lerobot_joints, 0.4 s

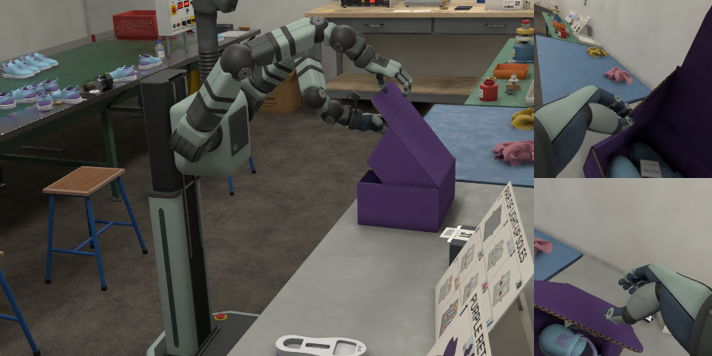R joints 146 14 54 66 50 -27 -7, 621 -80 369, 16 40 -90, 98 -19 9, 47, tips 12 10 104, 17 69 106, 4 70 105, -11 70 102. L joints 139 1 45 113 70 29 116, 590 102 193, 85 -37 -37, -35 -93 11, 0, tips 13 -33 104, 20 -44 105, 6 -44 105, -8 -36 47. Torso joints 633. Base. Camera 959 -2017 843, -33 88 -34, 94 33 -6
{"right_j1.pos": 146.0, "right_j2.pos": 14.0, "right_j3.pos": 54.0, "right_j4.pos": 66.5, "right_j5.pos": 50.4, "right_j6.pos": -27.0, "right_j7.pos": -6.9, "right_grip.pos": 59, "right_thumb_x.pos": 12.5, "right_thumb_y.pos": 9.5, "right_thumb_z.pos": 104.4, "right_index_x.pos": 17.2, "right_index_y.pos": 69.1, "right_index_z.pos": 105.6, "right_middle_x.pos": 3.6, "right_middle_y.pos": 69.6, "right_middle_z.pos": 105.2, "right_ring_x.pos": -10.8, "right_ring_y.pos": 69.8, "right_ring_z.pos": 101.9, "left_j1.pos": 138.7, "left_j2.pos": 0.9, "left_j3.pos": 44.5, "left_j4.pos": 113.3, "left_j5.pos": 69.9, "left_j6.pos": 29.0, "left_j7.pos": 115.6, "left_grip.pos": 0, "left_thumb_x.pos": 12.6, "left_thumb_y.pos": -33.0, "left_thumb_z.pos": 104.2, "left_index_x.pos": 20.0, "left_index_y.pos": -44.1, "left_index_z.pos": 105.0, "left_middle_x.pos": 6.3, "left_middle_y.pos": -44.4, "left_middle_z.pos": 104.8, "left_ring_x.pos": -8.2, "left_ring_y.pos": -36.3, "left_ring_z.pos": 46.9, "t1.pos": 633.5, "forward.pos": 0.0, "left.pos": 0.0, "turn_left.pos": 0.0}

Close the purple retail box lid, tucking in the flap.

{"right_j1.pos": 141.8, "right_j2.pos": 2.7, "right_j3.pos": 50.6, "right_j4.pos": 53.3, "right_j5.pos": 47.6, "right_j6.pos": -34.4, "right_j7.pos": -11.7, "right_grip.pos": 59, "right_thumb_x.pos": 12.6, "right_thumb_y.pos": 9.9, "right_thumb_z.pos": 104.4, "right_index_x.pos": 17.2, "right_index_y.pos": 68.8, "right_index_z.pos": 105.6, "right_middle_x.pos": 3.7, "right_middle_y.pos": 69.1, "right_middle_z.pos": 105.2, "right_ring_x.pos": -10.8, "right_ring_y.pos": 69.4, "right_ring_z.pos": 101.9, "left_j1.pos": 138.7, "left_j2.pos": 1.0, "left_j3.pos": 44.5, "left_j4.pos": 113.4, "left_j5.pos": 69.8, "left_j6.pos": 29.1, "left_j7.pos": 115.5, "left_grip.pos": 0, "left_thumb_x.pos": 13.6, "left_thumb_y.pos": -47.0, "left_thumb_z.pos": 99.2, "left_index_x.pos": 18.7, "left_index_y.pos": -39.8, "left_index_z.pos": 103.4, "left_middle_x.pos": 4.7, "left_middle_y.pos": -37.3, "left_middle_z.pos": 101.3, "left_ring_x.pos": -8.2, "left_ring_y.pos": -36.3, "left_ring_z.pos": 46.8, "t1.pos": 633.4, "forward.pos": 0.0, "left.pos": 0.0, "turn_left.pos": 0.0}
